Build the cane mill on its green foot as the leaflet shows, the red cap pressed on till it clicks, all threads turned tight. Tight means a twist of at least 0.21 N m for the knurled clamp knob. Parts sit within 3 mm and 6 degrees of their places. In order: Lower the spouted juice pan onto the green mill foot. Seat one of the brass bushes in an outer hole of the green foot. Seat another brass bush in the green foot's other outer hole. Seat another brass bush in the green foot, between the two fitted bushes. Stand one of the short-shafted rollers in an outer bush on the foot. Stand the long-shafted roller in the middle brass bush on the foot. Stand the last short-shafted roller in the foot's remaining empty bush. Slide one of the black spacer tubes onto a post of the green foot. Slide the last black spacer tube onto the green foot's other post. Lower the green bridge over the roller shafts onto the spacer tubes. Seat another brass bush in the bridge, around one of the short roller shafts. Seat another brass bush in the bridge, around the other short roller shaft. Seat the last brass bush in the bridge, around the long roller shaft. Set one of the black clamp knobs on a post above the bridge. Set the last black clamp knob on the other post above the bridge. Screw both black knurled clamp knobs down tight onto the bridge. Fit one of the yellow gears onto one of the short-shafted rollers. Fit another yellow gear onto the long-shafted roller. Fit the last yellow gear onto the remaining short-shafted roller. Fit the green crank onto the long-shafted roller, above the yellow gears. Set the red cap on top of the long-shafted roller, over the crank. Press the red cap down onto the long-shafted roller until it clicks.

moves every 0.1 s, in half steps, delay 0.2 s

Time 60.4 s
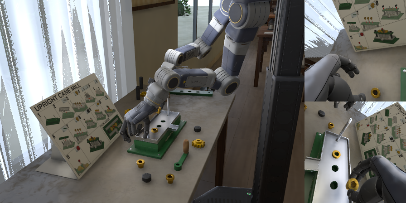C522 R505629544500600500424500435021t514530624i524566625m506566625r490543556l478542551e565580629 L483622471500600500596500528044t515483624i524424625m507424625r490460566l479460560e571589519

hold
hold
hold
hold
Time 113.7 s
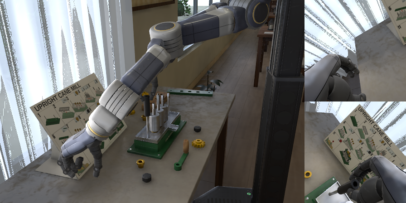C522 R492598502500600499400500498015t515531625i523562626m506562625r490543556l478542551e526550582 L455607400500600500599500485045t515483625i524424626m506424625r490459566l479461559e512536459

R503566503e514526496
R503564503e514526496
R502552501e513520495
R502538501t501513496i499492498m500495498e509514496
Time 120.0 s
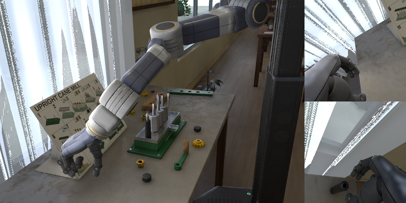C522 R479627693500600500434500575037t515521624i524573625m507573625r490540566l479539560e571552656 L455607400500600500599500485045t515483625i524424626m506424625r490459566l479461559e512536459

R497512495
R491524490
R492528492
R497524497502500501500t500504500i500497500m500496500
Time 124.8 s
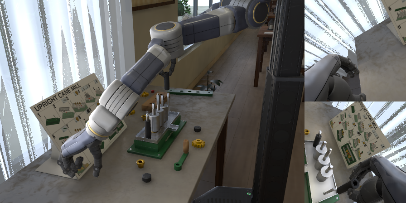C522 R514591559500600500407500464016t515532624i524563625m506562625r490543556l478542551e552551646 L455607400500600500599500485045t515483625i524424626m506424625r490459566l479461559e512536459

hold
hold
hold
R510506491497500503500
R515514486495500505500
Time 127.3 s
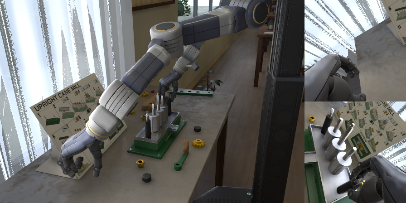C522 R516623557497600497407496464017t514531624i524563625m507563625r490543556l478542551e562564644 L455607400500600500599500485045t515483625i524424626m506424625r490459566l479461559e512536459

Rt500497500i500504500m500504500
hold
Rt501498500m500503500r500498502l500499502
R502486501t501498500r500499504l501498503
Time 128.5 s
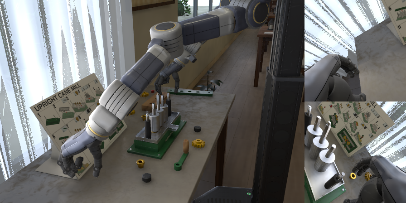C522 R516615569497600497401497487065t515507624i524587625m507587625r490541564l478540557e570563649 L455607400500600500599500485045t515483625i524424626m506424625r490459566l479461559e512536459

R506516564500536500500r500499501
R508516564500536500500l501500501
R513518565499538498500
R515518564499538498500
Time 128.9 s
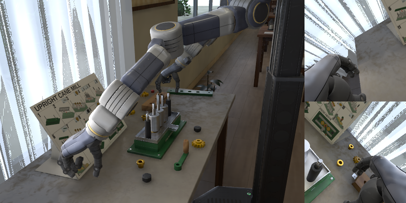C522 R517619581497600498401497512066t515506624i524587625m507588625r490540566l478540559e578565651 L455607400500600500599500485045t515483625i524424626m506424625r490459566l479461559e512536459

R515516564502536499500
R517516564502536499500
R519516563499536498500e533502502
R521518563499536498500e533500502
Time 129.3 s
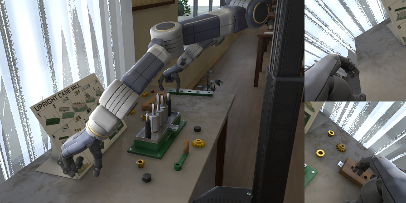C522 R520622595497600499408498539066t515506624i524587625m507588625r490540566l479540559e588566652 L455607400500600500599500485045t515483625i524424626m506424625r490459566l479461559e512536459

R521518563500538500500e534502497
R522516562500538500500
R526516561501536498500
R528518561501536498500
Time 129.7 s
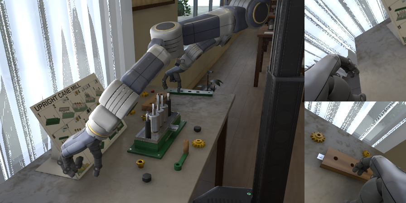C522 R524627610497600499425499566066t515506624i524587625m507588625r490540566l479540559e599567652 L455607400500600500599500485045t515483625i524424626m506424625r490459566l479461559e512536459

R530518560500536500500
R533516562500536500500
R535516561499538498500
R534518559499538498500e522496498
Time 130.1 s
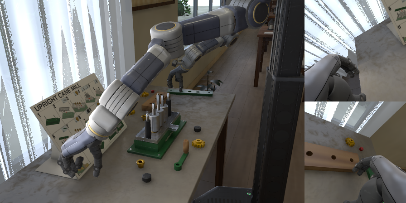C522 R530630622498600500443499582066t515506624i524587625m507588625r490540566l479540559e605567651 L455607400500600500599500485045t515483625i524424626m506424625r490459566l479461559e512536459

R535518557500536500500e509484510
R538518558502536499500e512486507
R540518560499536498500e512486507
R543518561499536498500e511480512
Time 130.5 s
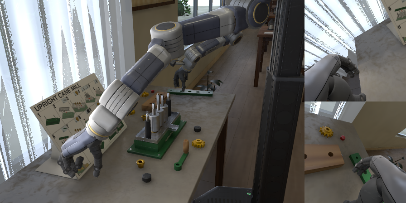C522 R537634635498600500469499595066t515506624i524587625m507588625r490540566l479540559e611565651 L455607400500600500599500485045t515483625i524424626m506424625r490459566l479461559e512536459

R545518561500538500500e508476514
R546518558500538500500e509478510
R548518558499536498500e515488502
R545518554499534498500e510486506
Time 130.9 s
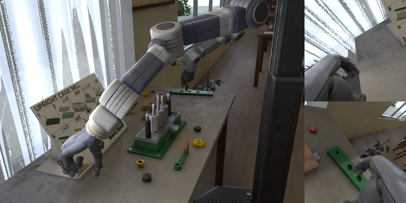C522 R548639650499600500500500600066t515506624i524587625m507588625r490540566l479540559e615560653 L455607400500600500599500485045t515483625i524424626m506424625r490459566l479461559e512536459

R539516548500532500500e503484510
R530510536500524500500
R515504517
R505500505
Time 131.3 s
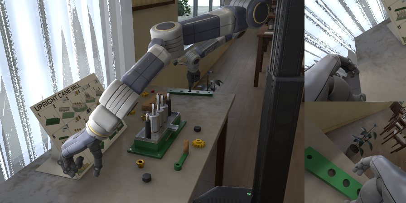C522 R556642660499600500523500597066t515506624i524587625m507588625r490540566l479540559e617557654 L455607400500600500599500485045t515483625i524424626m506424625r490459566l479461559e512536459

hold
hold
R494514502
R486526504
R488528503
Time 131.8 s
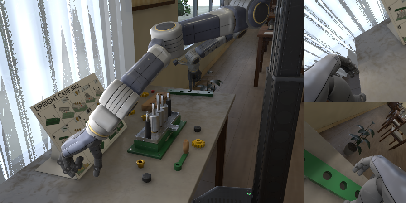C522 R556643661500600500524500597066t515506624i524587625m507588625r490540566l479540559e617558654 L455607400500600500599500485045t515483625i524424626m506424625r490459566l479461559e512536459

R494526502502500499500t500506500i500495500m500496500
R498524501t500513500i500487500m500488500
R501520502500500500500t500513500i500487500
R502512499t500512500i500488500m500488500
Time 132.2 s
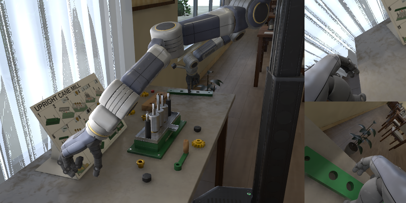C522 R554649661500600501524499597061t515509624i524585625m507586625r490540566l479540559e614562653 L455607400500600500599500485045t515483625i524424626m506424625r490459566l479461559e512536459

Rt501504500i499499500m500499500
R502502499t501516497i499494499m499495498r500500498l500500498
Rt502529493i498488497m499490496r500500497
Rt503532492i498485497m499487496l500500497
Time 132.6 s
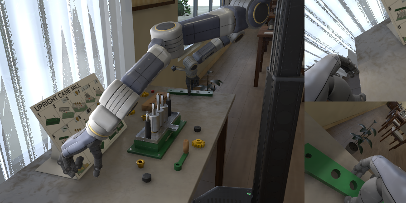C522 R554651662500600501524499597047t515515624i524577625m507577625r490540566l479540559e613562652 L455607400500600500599500485045t515483625i524424626m506424625r490459566l479461559e512536459

Rt503533491i498482496m500484496r500500497
Rr500500497l501500498
Rr500500497l501501498
R502500501m499485496r500500497l501501498
R502490501
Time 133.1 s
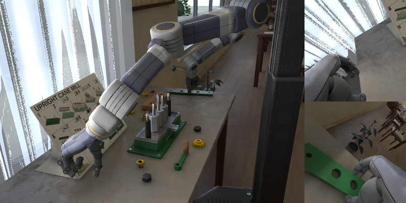C522 R554651661500600500524500597044t515517624i524576625m507576625r490540562l479540556e613562652 L455607400500600500599500485045t515483625i524424626m506424625r490459566l479461559e512536459

R502480501r500501497l500500498
R499462498e503482512
R497448488500496500500e504476514
R489438468500490500500r499501498l500501498e497482511
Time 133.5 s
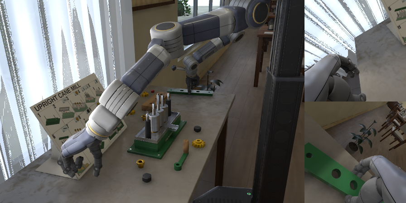C522 R554649661500600500524500597044t515517624i523576625m506576625r491540559l479541553e614560653 L455607400500600500599500485045t515483625i524424626m506424625r490459566l479461559e512536459

R480440445500484500500e486490510
R471448427500478500500e471500509
R465454414500472500500r500502499l500501499e458508505
R464456408500470500500e449516501
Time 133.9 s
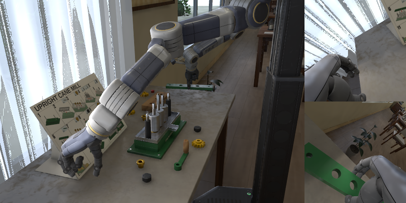C522 R550637653500600500515500599044t515517624i523576625m506576625r490541556l479541551e612558656 L455607400500600500599500485045t515483625i524424626m506424625r490459566l479461559e512536459

R464456408500472500500e442520499
R464456408501472502500e436524492
R463456406499472502500e431526487
R464458408498472501500e427528480
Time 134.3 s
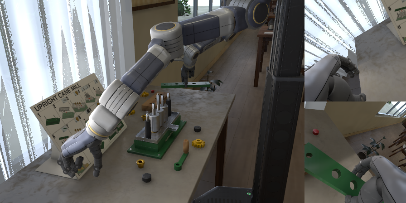C522 R542628633500600501493499600044t515517624i523576625m506576625r490543556l478542551e599562655 L455607400500600500599500485045t515483625i524424626m506424625r490459566l479461559e512536459

R464458408500470500500e422530471
R464458408500470500500e418530463
R466458410500472500500e410518464
R468460417498474501500e377472478
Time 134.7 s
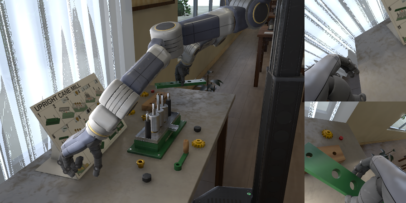C522 R534620615500600501474499597044t515517624i523576625m506576625r490543556l478542551e587567651 L455607400500600500599500485045t515483625i524424626m506424625r490459566l479461559e512536459

R470462423498476501500t502533491e358434485
R467462422500476500500e361430468
R466460416500474500500e377436449
R466458410498472501500e389432438
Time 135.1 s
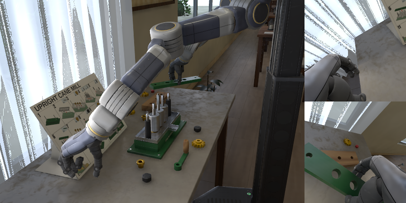C522 R526611594500600500454500589044t514517624i523576625m506576625r490543556l478542551e554559643 L454607400500600500599500485045t515483625i524424626m506424625r490459566l479461559e512536459

R466456408498470501500e399422431
R464456408498470501500e412414426
R464456408498470501500e425404420
R464460408500470500500e439402417
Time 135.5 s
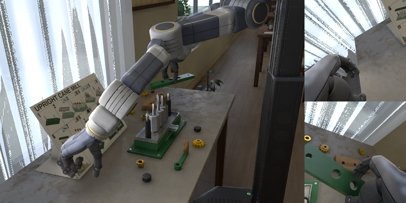C522 R518602574500600501436500577044t514517624i523576625m506576625r490543556l478542551e532543628 L455607400500600500599500485045t515483625i524424626m506424625r490459566l479461559e512536459

R463466406500470500500e457422420
R464476408498472501500e474456430
R464486410499472502500e483482436
R467494420499472502500e489492443
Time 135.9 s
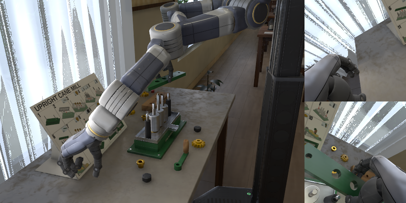C522 R510596556501600501422500563044t514517624i523576625m506576625r490543556l478542551e523529614 L454607400500600500599500485045t515483625i524424626m506424625r490459566l479461559e512536459

R472498431498476501500e493494450
R477498444498482501500
R483498457499486502500
R491498473501490502500
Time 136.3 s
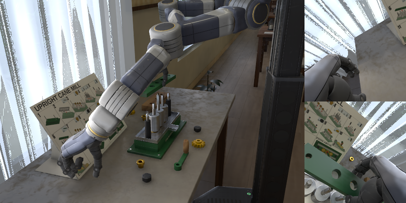C522 R502595538500600501411500546044t514517624i523576625m506576625r490543556l478542551e520526600 L454607400500600500599500485045t515483625i524424626m506424625r490459566l479461559e512536459

R498496492500496500500
hold
R503496503
hold
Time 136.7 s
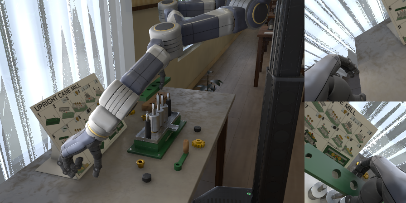C522 R499595531500600501408500539044t514517624i523576625m506576625r490543556l478542551e520526596 L454607400500600500599500485045t515483625i524424626m506424625r490459566l479461559e511536459

R508498500
R519504495498502501500
R525514493
R521522494e501512487
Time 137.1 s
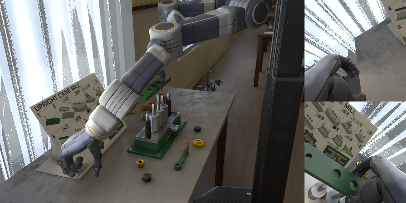C522 R500596531500600500408500539044t514517624i523576625m506576625r490543556l478542551e520527595 L454607400500600500599500485045t515483625i524424626m506424625r490459566l479461559e512536459

R512532497e501514489
R506544500e503524489
R503544503e504524491
R503534503e503518495
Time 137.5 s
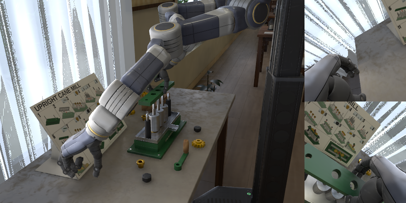C522 R504602529500600500408500540044t514517624i523576625m506576625r490543556l478542551e520531593 L455607400500600500599500485045t515483625i524424626m506424625r490459566l479461559e512536459

R502524501e503514495
R504518501e503514495
R502510501500500500500e501506496
hold
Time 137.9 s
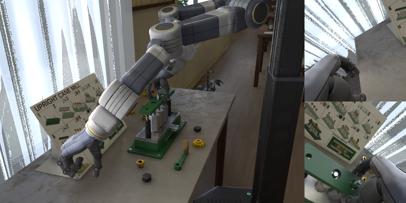C522 R504611529500600500408500540044t514517624i523576625m506576625r490543556l478542551e521535592 L454607400500600500599500485045t515483625i524424626m506424625r490459566l479461559e512536459

hold
hold
hold
hold
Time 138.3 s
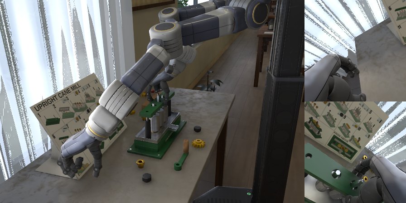C522 R504612529500600500408500540044t514517624i523576625m506576625r490543556l478542551e521535592 L454607400500600500599500485045t515483625i524424626m506424625r490459566l479461559e511536459

hold
hold
R504494501
hold
